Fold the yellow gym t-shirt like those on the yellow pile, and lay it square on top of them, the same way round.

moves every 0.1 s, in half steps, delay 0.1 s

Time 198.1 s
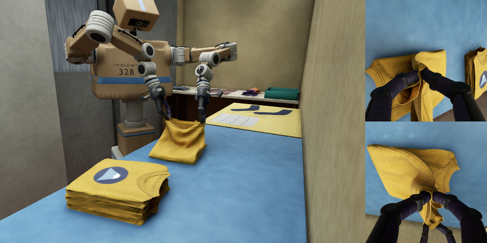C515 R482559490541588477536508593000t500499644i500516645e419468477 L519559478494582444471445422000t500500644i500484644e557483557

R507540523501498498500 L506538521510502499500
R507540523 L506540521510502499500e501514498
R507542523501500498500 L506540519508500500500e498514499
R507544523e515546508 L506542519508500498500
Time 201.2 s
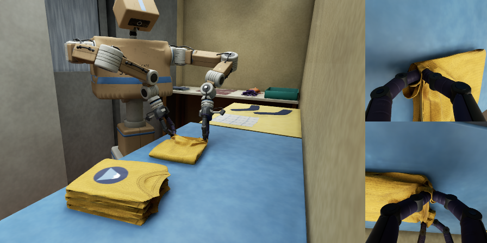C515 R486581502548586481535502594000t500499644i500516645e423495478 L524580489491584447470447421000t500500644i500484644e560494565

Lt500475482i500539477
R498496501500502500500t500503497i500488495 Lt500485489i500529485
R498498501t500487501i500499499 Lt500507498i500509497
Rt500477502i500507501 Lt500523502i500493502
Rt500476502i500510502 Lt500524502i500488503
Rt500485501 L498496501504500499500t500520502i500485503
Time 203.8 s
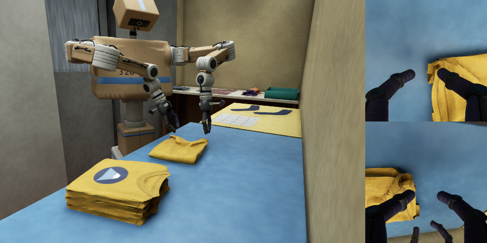C515 R490572512550587498535482592033t500475646i500524646e421492475 L528571498507598481465485408033t500525646i500475647e551479549

R498486501
L498496501
L498496501
hold
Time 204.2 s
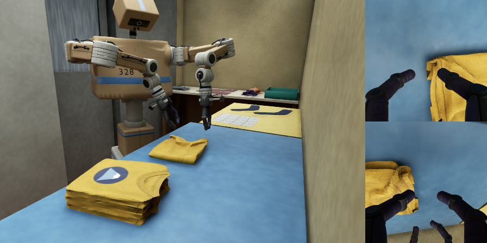C515 R490570512550587498535481592033t500475646i500524646e421492475 L528568498508598482465486407033t500525646i500475647e551478549

hold
B502498500
B508491501
B517480503
B526470505
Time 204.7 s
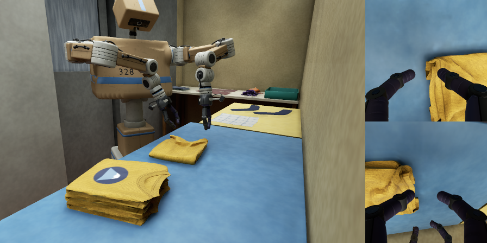C515 R489570509550587498535482592033t500475646i500524646e419492470 L527568496508598482465485407033t500525646i500475647e549478544

B533463506
B538457506
B541454506
B539456506
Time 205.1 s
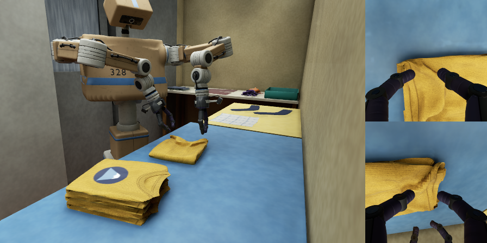C515 R482570489550587499534481592033t500475646i500524646e413492448 L520568476508598482467486407033t500525646i500475647e541478525

B536460506
B531466505
B522475503
B514484502
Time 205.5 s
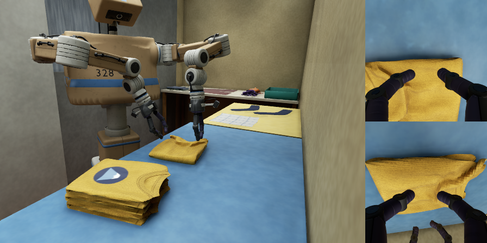C515 R476570470550587500532481593033t500475646i500524646e408492430 L514568458509598482468486406033t500525646i500475647e536478509

hold
hold
hold
hold
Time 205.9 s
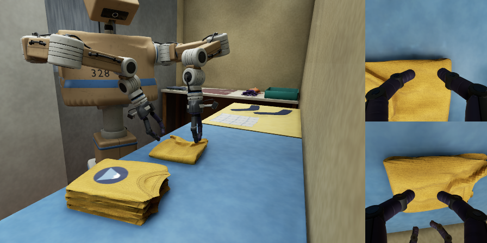C515 R475570468550587500532481593033t500475646i500524646e408491428 L513568455509598482469486406033t500525646i500475647e535478507

hold
hold
hold
hold
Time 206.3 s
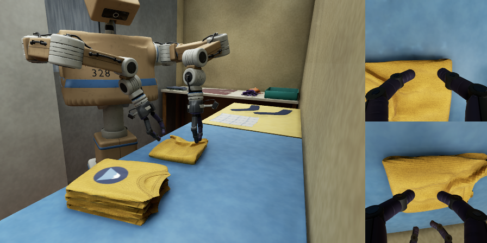C515 R476570467550587500532481593033t500475646i500524646e408492428 L513568455509598482469486406033t500525646i500475647e535478507

R497498497 L495498497501500498500
R496500493 L491500492503500497500
R492504488 L488504487507502496500
R491504484499502502500 L487506483508502493500
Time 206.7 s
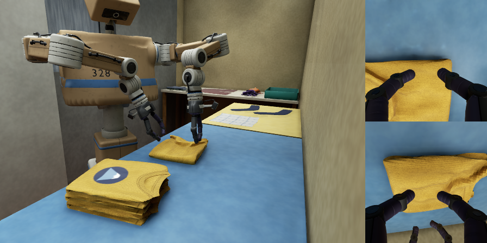C515 R475570467550587500532481593033t500475646i500524646e407492427 L513569454510598484468488406033t500525646i500475647e532478504

R491506478 L483508478512502490500
R490508474 L479510473513502488500
R489510470499502502500 L477512471513502488500e434502438
R487510470 L476512469513502488500e428496442
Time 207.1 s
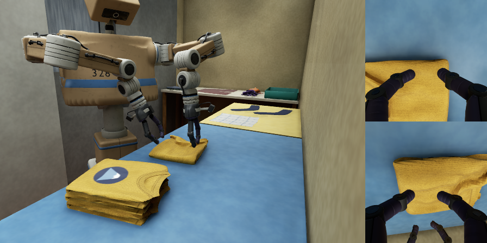C515 R474572462549587499533482593033t500475646i500524646e404493425 L510571449516598492466498406033t500525646i500475647e522479493

R490510472499502502500 L479512471513502488500
R490510474 L479512471513502488500
R491508476499500502500 L481510477512502490500
R492506481499500502500 L484506480510502491500
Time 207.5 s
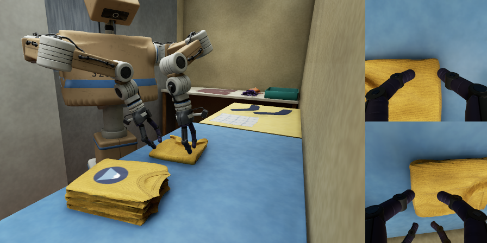C515 R472575455547588498534484592033t500475646i500524646e401494423 L506575443524597502465510407033t500525646i500475647e507481483

R494502487 L487504485
R495502491 L491502492503500497500
L495500497
hold
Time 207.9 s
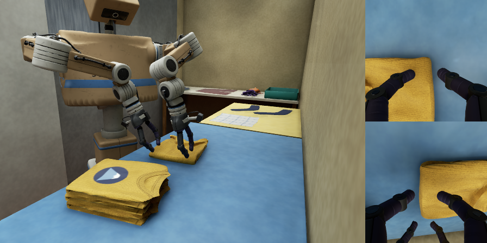C515 R471576452546589498535484593033t500475646i500524646e400494422 L504576440527596506465515407033t500525646i500475647e500483480

L499496502499500498500
hold
hold
hold
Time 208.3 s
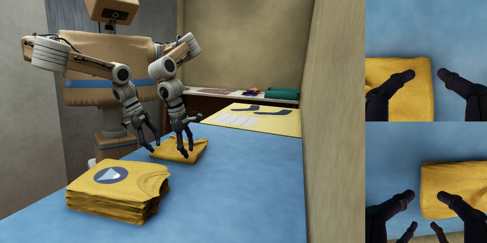C515 R471576452546589498535484593033t500475646i500524646e400494422 L504576440528596506465516407033t500525646i500475647e500483480

hold
L501498504
R501496502 L504498505
hold
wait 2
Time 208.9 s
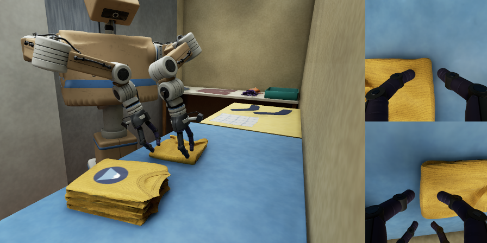C515 R471576452546589498535484593033t500475646i500524646e400494422 L504576440528596506465516407033t500525646i500475647e500483480

R496502501 L496502501
R496508501 L496508501
R494518502 L496518501
R494522500500502500500 L494522502
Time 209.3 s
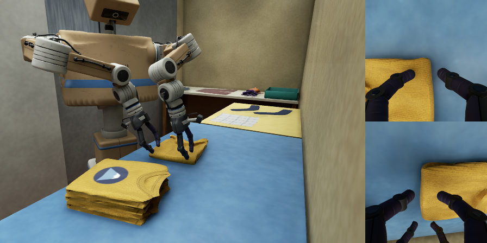C515 R471578452546589498535485593033t500475646i500524646e400495422 L504578440528596506465516407033t500525646i500475647e499484480

R492526500 L494526502
R492526500 L494524502
R494520502 L494520502
R496514501 L496512501
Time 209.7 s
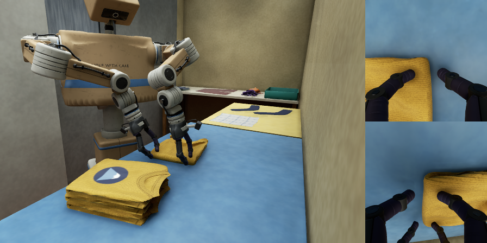C515 R470583452546589497535484592033t500475646i500524646e399499422 L503583440528596506465516407033t500525646i500475647e498488479

R496506501 L499506502
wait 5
Li500501499
R501500502 L499500502
hold
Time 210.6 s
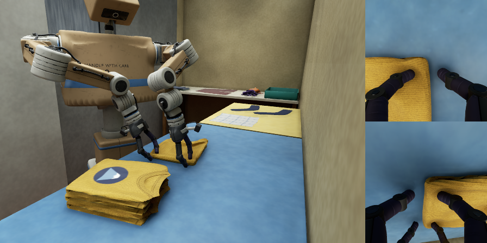C515 R470585452546589497535484592033t500475646i500525646e399500422 L503585440528596506465516407033t500525646i500475646e497489479

R501502502 L499502504
L501502504
R501502502i500499500 L501502504
L501502502i500500501
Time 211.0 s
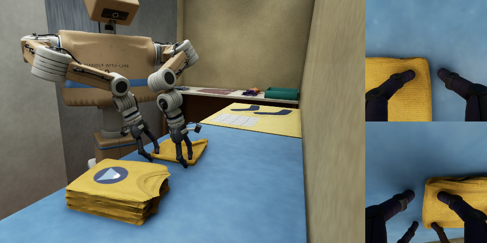C515 R470585452546589497535484592034t500475646i500525646e399501422 L503586440528596506465516407033t500525646i500476646e497490479

R501502502
hold
hold
hold
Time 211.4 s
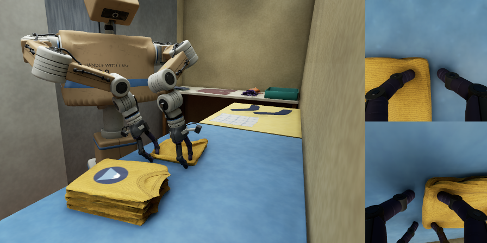C515 R470586452546589497535484592033t500475646i500524646e399501422 L503586440528596506466516407032t500525646i500476647e497490479

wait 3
Rt500502500i500497500 Lt500498500i500503500
Rt500504500i500495500 Lt500496500i500505500
Rt500504500 Lt500495500i500505500
Rt500504500i500495500 Lt500496500i500505500
Rt500504500i500495500 L499500502t500496500i500505500
Rt500504500i500494500 Lt500496500i500505500
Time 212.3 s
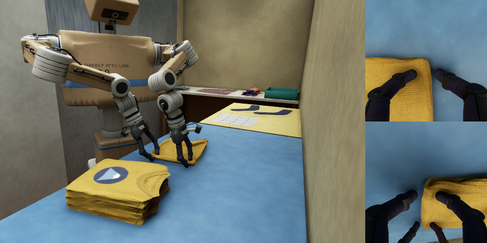C515 R470586452546589498535484592024t500480646i500521647e399501422 L503586440528596506466516407024t500519646i500479647e497490479

Rt500504500 Lt500496500i500506500
Rt500504500i500494499 Lt500496500
Rt500504500i500493499 Lt500496500i500506499
Rt500504500 L499502502t500495500i500501499
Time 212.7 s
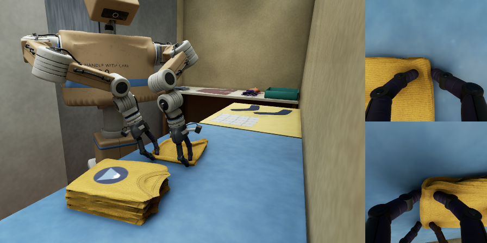C515 R470586452546589498535484592016t500485646i500518647e399501422 L503586440528596506466516407017t500514646i500481647e497490479

Rt500504500 Lt500495500
R498500499t500504500i500494499 Lt500495500
R500502500t500505500 Lt500495500
Rt500505500i500494500 Lt500495500i500500501
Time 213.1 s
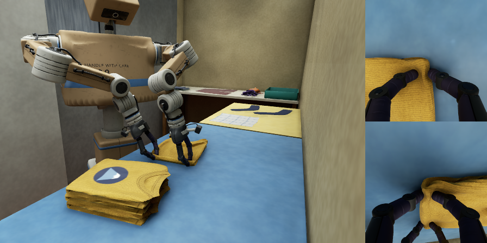C515 R470586452546589498535484592009t500489646i500515647e399501422 L503586440528596506466516407013t500509646i500480646e497490479

R498500501t500505500i500499500 Lt500494500
Rt500505500 L499502502t500494499
Rt500506499 Lt500494499
R500502500t500507499 Lt500491495i500514495
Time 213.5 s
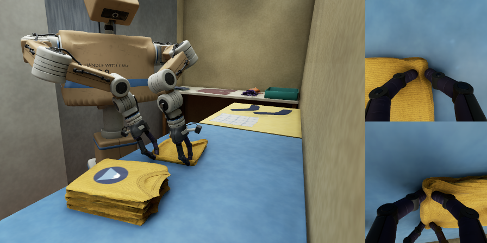C515 R470586452546589498535484592006t500493647i500516647e399501422 L503586440528596506466516407009t500504646i500479647e497490479

Rt500509496i500487495 Lt500481488i500531485
Rt500519489i500470485 Lt500473480i500544473
Rt500528480i500456472 Lt500474481i500542474
Rt500528479i500456470
R499502502t500528480 Lt500475482
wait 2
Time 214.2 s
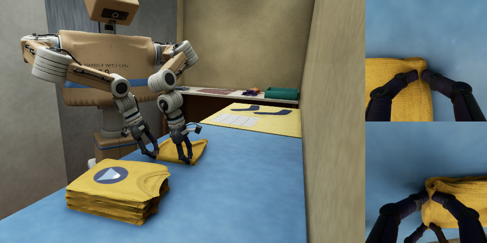C515 R471586452546589497535484592001t500497645i500515646e399501422 L504586440528596506466516407001t500500644i500483645e497490479

L501502502
hold
hold
L499502502
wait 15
R499494502 L499494502
R499484502 L499484504497502503500
R501470502499500502500 L501470504
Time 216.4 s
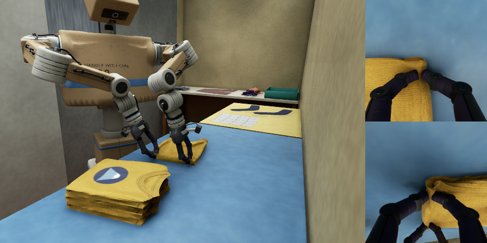C515 R470585452546589497535484592000t500497645i500514646e399501422 L503585440528596505465515408001t500500644i500483645e498489479

R501456504497500503500 L501456504494500502500
R500442506494498502500 L500444506492500502500
R500432506494498502500 L500432506492500502500e530448516
R502430506496500501500 L500430506493500504500e522442517
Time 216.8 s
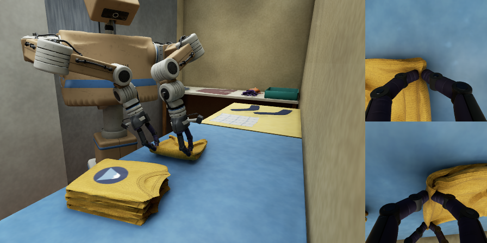C515 R471574453545589495535487593000t500497645i500514646e401493423 L504574440526597500464510407000t500501644i500484645e505480482

R501430504496500501500 L500430506493500504500e518444518
R499428504495500504500 L500428506493500504500e519442523
R500428506495500504500 L500428506490500503500e514438525
R500428506494500502500 L500428506490500503500e514442527
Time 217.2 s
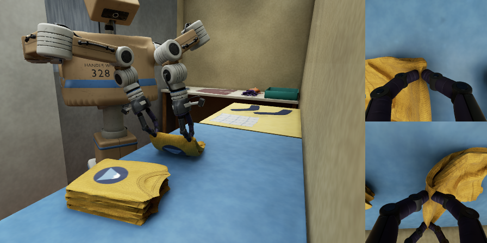C515 R471560453543590493535491593000t500497645i500514646e403482424 L504560441524597494464503407000t500501644i500484645e509467487

R499430504494500502500 L500430506491498505500e517452528
R499430504494500502500e504434520 L499430504491498505500
R502430506494500502500e501428523 L499430504490500503500
R499430504494500502500e496430522 L499428504490500503500e505452532
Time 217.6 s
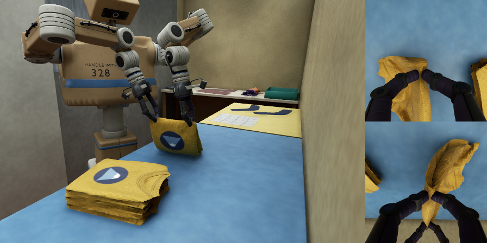C515 R472545454543590489535495594000t500497645i500514646e404469428 L504546441521597487464495407000t500501644i500484645e513457494

R499432502e490434522 L499430504493500504500e498450530
R498428501498500501500e485438521 L499428502494500502500
R498430501498500501500e483442522 L499430502496500501500
R498430501498500501500e482442524 L498430501496500501500
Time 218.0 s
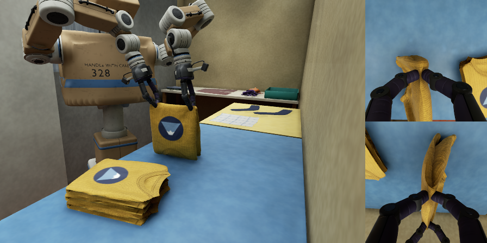C515 R472532454542590487535497594000t500497645i500514646e401455433 L504532442519597483464491407000t500501644i500484645e513448501

R498428501498500501500 L498428501496500501500e486462523
R499428502498500501500 L497428503496500501500e479458527
R497432503 L497432503496500501500e480462525
R496438501498500501500e484462524 L499438502
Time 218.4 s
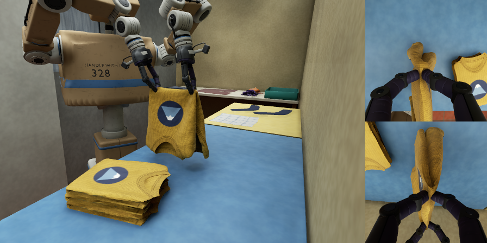C515 R472517454541590486535499594000t500497645i500514646e398446437 L504517442518596480464487407000t500501644i500484645e510439507

R498446501498500501500e483460526 L498448501498500501500
R498464501e489474520 L498464501498500501500
R498474501 L498474501
L498486501
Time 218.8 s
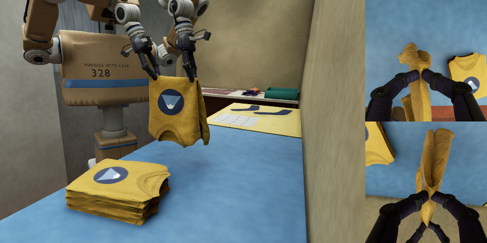C515 R472509454541590485535500594000t500497645i500514646e395440442 L505509442517596479464486408000t500501644i500484645e508436509

R498494501
hold
R496498501498500501500
hold
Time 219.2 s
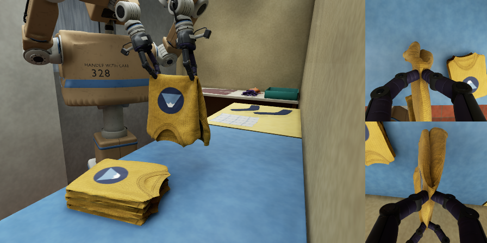C515 R472509454541590485535500594000t500497645i500514646e395439442 L505509442518596479464486408000t500501644i500484645e507435509

L497496503
hold
hold
hold
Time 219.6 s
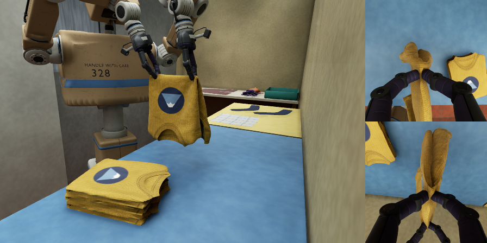C515 R472509454540590484535500594000t500497645i500514646e395439442 L505509442518596479464486408000t500501644i500484645e507435509

hold
hold
hold
hold
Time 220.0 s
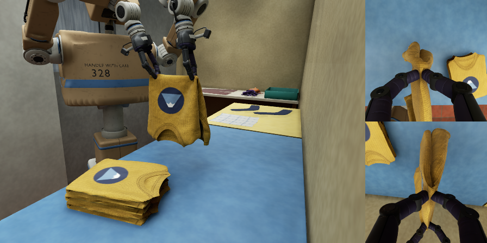C515 R472509454540590484535500594000t500497645i500514646e395439442 L505509442518596479464486408000t500501644i500484645e507435509

hold
hold
hold
hold
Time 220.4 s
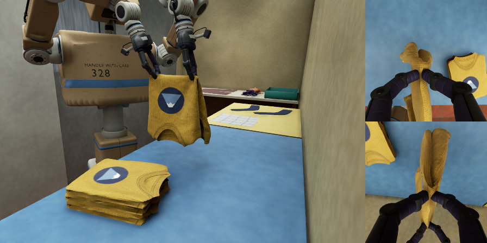C515 R472509454540590484535500594000t500497645i500514646e395439442 L505509442518596479464486408000t500501644i500484645e507435509

R494496495500496500500 L496498499499496502500
R492496488498494501500 L497498497499494504500
R489498478497490503500 L495496491497490505500
R490498472495486504500 L495496489498486507500
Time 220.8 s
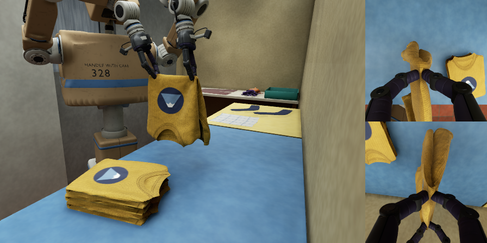C515 R471509452540590485531502595000t500497645i500514646e394439440 L505509441516596479468484406000t500501644i500484645e508436509

R487496462493480504500 L494496485497482509500
R485496456492478507500 L493496483497480511500
R486496452491476505500 L492496481497478511500
R488496452491476505500 L492496481495478510500e492506486
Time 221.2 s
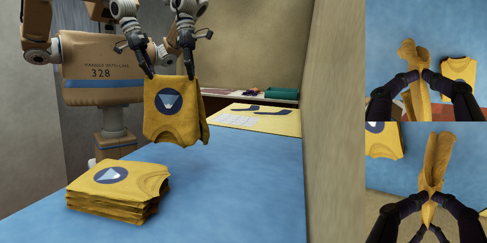C515 R469509443539591486516508598000t500497645i500514646e390440436 L503508437511597479483481403000t500501644i500484645e507438506

R488496452491476505500 L491496484495478510500e491502490
R488494452491478505500 L491494484493478511500e493502492
R489496455488478503500 L491494484493478511500
R490496453488476503500 L489496484493478511500
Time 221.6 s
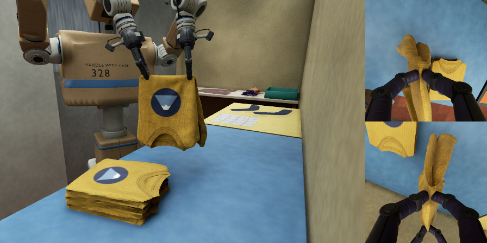C515 R467508432538591487499514599000t500497645i500514646e386440433 L502508433508597476500476403000t500501644i500484645e506438505

R490496451488476503500 L489496483493478511500
R490496453490476501500 L489496483493478511500
R491496455490476501500 L487496483492478509500
R491496455490476501500 L485496486492478509500
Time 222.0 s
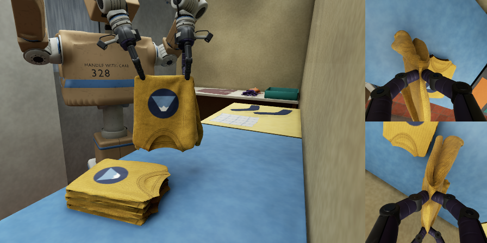C515 R465508422539591487482521596000t500498645i500514646e382441430 L500508429505596473518472406000t500501644i500484645e506440503

R493494454490476501500 L485496484490478509500
R493496454488476502500 L487496483490478509500
R495496454487476500500 L485496484490478509500
R495496454489476499500 L485496484490478507500
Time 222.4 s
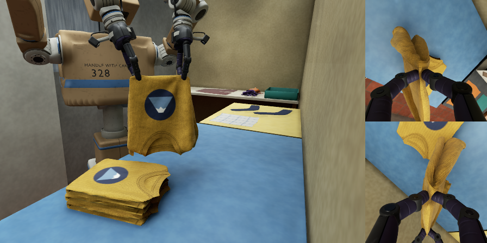C515 R464508412541590487465529589000t500498645i500514646e380441428 L497507425503594467534468412000t500501644i500484645e507442502

R495496456489478499500 L485496484490478507500
R495496456489478499500 L483496484490480507500
R497496461491480497500 L483496486491482505500
R497496470493482498500 L486496489491484505500
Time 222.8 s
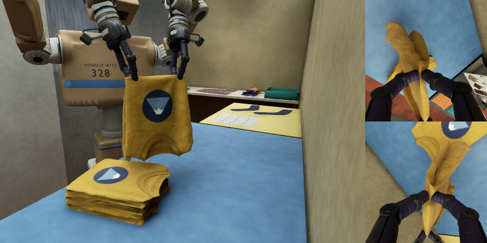C515 R463507403543589488452535580000t500498645i500514646e378443426 L494507421504592461548464420000t500501644i500484645e507443500

R496496478493488498500 L489496493493488504500
R498496488496492499500 L493498496496492501500
R498498494 L496498499498496501500
R498498501
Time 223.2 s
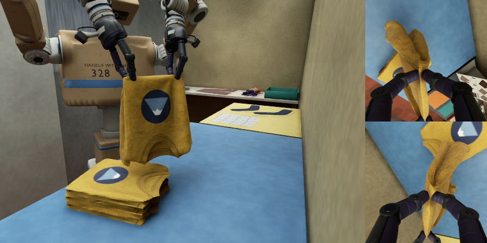C515 R463507399545589488446537576000t500498645i500514646e378443425 L492507419506591459554462425000t500501644i500484645e506443500

hold
hold
hold
hold
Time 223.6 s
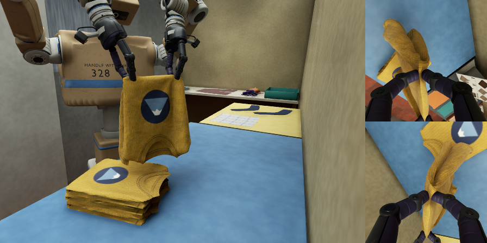C515 R463507399545589488447537576000t500498645i500514646e378443425 L492507419505591459554462425000t500501644i500484645e507443500

hold
R499498504
hold
hold
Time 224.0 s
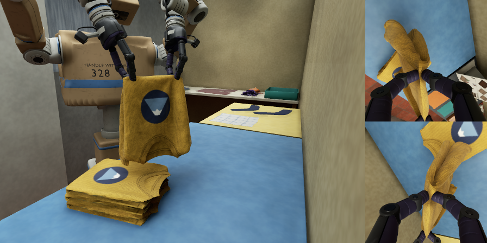C515 R463507399545589488447537576000t500498645i500514646e378443425 L492507419505591459554463425000t500501644i500484645e507443500

hold
hold
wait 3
B500499501
B500494505
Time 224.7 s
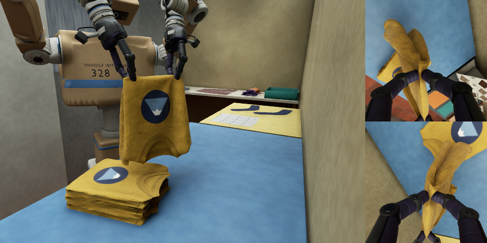C515 R463507399545589488447537576000t500498645i500514646e378443425 L492507419505591459554463425000t500501644i500484645e507443500

B499487511
B499478519
B499469527
B499460535
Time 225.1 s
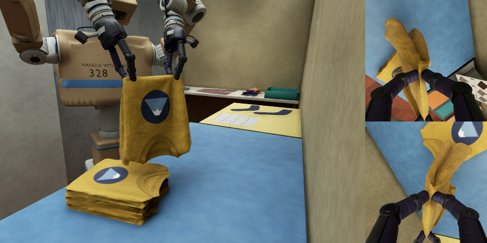C515 R463507399545589490444537574000t500498645i500514646e375443419 L491507420507591459557463427000t500501644i500484645e500443501

B498453540
B498446547
B498441551
B499436556
